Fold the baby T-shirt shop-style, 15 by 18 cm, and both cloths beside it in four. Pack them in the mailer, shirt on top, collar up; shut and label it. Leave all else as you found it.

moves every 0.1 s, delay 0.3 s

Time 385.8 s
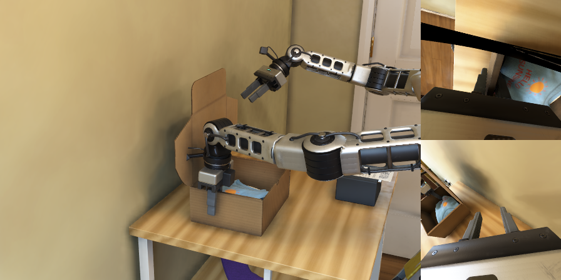C520 R527608652426557465457500590042e636594656 L499651541492600503541500591018e556594492

L507468497504500507500
L505473496503500506500
L503480497502500504500
L502489498501500502500
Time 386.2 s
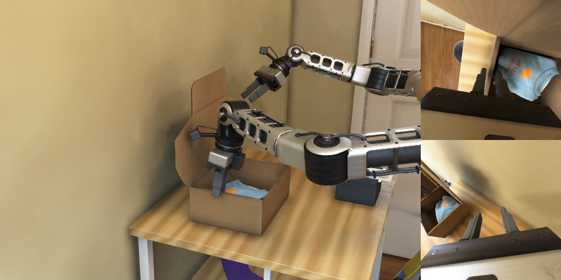C520 R527608652426557465457500590042e635594656 L502637540480598509541500591021e554590478

hold
hold
hold
L502502504498500499503
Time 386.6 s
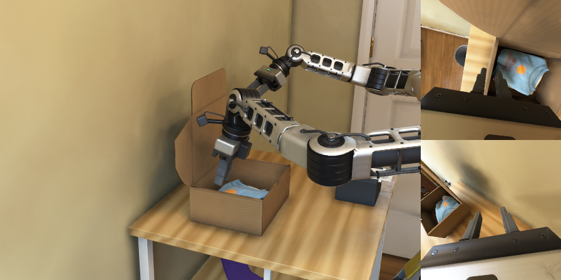C520 R527607652426557465457500590042e635594656 L504629539475596511541500591021e554588472

L505503507495500498504
L507506510493500497500
L508508512491499496500
L508510511490499496500
L508511508490500496504
